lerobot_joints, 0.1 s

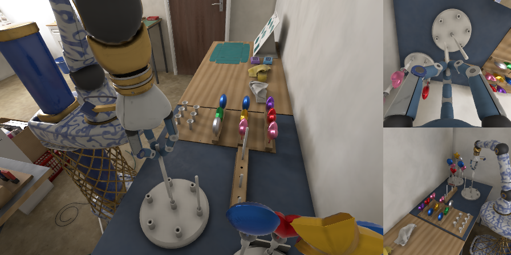R joints 31 24 -11 82 8 75 -118, 448 -295 319, 3 4 -100, 25 97 5, 3, tips 0 -9 146, 8 5 148, -8 5 148. Torso joints 574. Base. Camera 601 -533 600, -23 73 -64, 97 24 -7
{"j1.pos": 30.5, "j2.pos": 23.8, "j3.pos": -11.3, "j4.pos": 82.2, "j5.pos": 7.6, "j6.pos": 75.0, "j7.pos": -118.4, "grip.pos": 2, "thumb_x.pos": 0.0, "thumb_y.pos": -8.7, "thumb_z.pos": 146.0, "index_x.pos": 8.5, "index_y.pos": 4.7, "index_z.pos": 147.6, "middle_x.pos": -8.4, "middle_y.pos": 4.7, "middle_z.pos": 147.5, "t1.pos": 573.9, "forward.pos": 0.0, "left.pos": 0.0, "turn_left.pos": 0.0}

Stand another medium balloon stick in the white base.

{"j1.pos": 34.3, "j2.pos": 23.8, "j3.pos": -12.0, "j4.pos": 88.5, "j5.pos": 8.1, "j6.pos": 69.1, "j7.pos": -123.7, "grip.pos": 0, "thumb_x.pos": 0.0, "thumb_y.pos": -2.6, "thumb_z.pos": 142.8, "index_x.pos": -5.2, "index_y.pos": 0.7, "index_z.pos": 140.3, "middle_x.pos": 6.1, "middle_y.pos": -0.1, "middle_z.pos": 139.4, "t1.pos": 573.8, "forward.pos": 0.1, "left.pos": 0.1, "turn_left.pos": 0.0}
